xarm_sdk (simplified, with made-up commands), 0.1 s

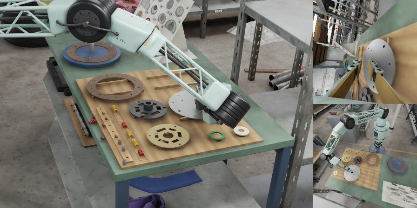R 920 418 67, -45 81 -38, 24 -30 -92, 24. Base. Camera 1234 -1117 919, -26 83 -50, 95 32 4
arm.set_servo_cartesian([920.0, 418.4, 66.8, -112.1, -3.4, 30.1])
arm.set_gripper_position(118)
base.move(0.0, 0.0, 0.0)

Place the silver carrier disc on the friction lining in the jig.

arm.set_servo_cartesian([926.9, 406.2, 73.8, -116.1, -2.9, 30.8])
